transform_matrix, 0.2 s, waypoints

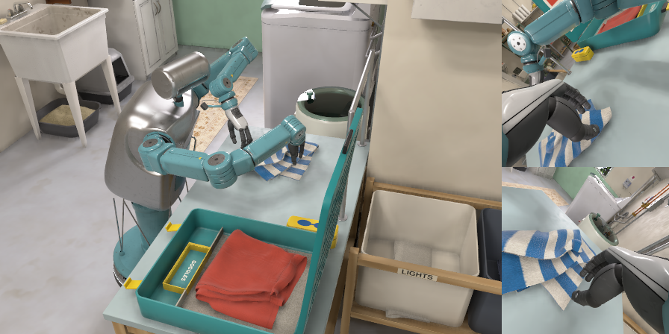R 645 -96 882, 2 2 -100, 18 98 3, 32, tips 15 23 125, 21 70 126, 4 70 125. L 428 -72 919, 0 0 -100, -77 64 0, 36, tips 15 -22 124, 21 -72 125, 4 -72 125. Base. Camera 733 -1589 1893, -14 81 -57, 99 15 -4
right matrix: -0.984 0.175 0.018 0.645 0.175 0.984 0.023 -0.096 -0.013 0.026 -1.000 0.882; gripper: 0.032; thumb: 0.015 0.023 0.125; index: 0.021 0.070 0.126; middle: 0.004 0.070 0.125
left matrix: -0.636 -0.772 -0.002 0.428 -0.772 0.636 0.004 -0.072 -0.002 0.004 -1.000 0.919; gripper: 0.036; thumb: 0.015 -0.022 0.124; index: 0.021 -0.072 0.125; middle: 0.004 -0.072 0.125
base: 0.000 0.000 0.000

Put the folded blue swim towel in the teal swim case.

right matrix: -0.984 0.176 0.011 0.643 0.176 0.984 0.030 -0.105 -0.006 0.031 -0.999 0.872
left matrix: -0.646 -0.764 0.000 0.426 -0.764 0.646 0.003 -0.088 -0.002 0.002 -1.000 0.908; thumb: 0.015 -0.021 0.124; index: 0.021 -0.073 0.125; middle: 0.004 -0.073 0.125
